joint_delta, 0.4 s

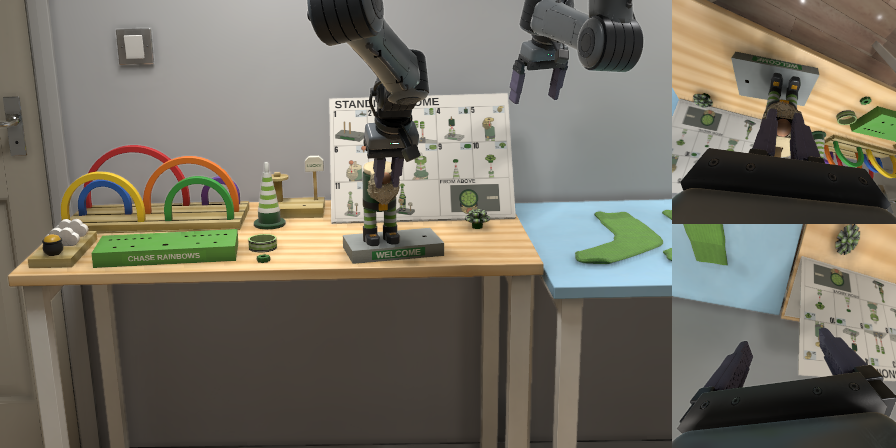R joints -21 -8 4 126 47 -85 -56, 335 -301 272, 31 0 -95, 0 100 0, 94. L joints -50 25 -34 121 29 -38 0, 150 158 173, 44 -9 -89, 22 98 1, 22. Torso joints 786. Base. Camera -1465 908 614, 89 -35 -29, -38 -93 -3

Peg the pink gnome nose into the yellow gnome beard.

R500499501500500500499500 L518489507518494414489478 B500500500
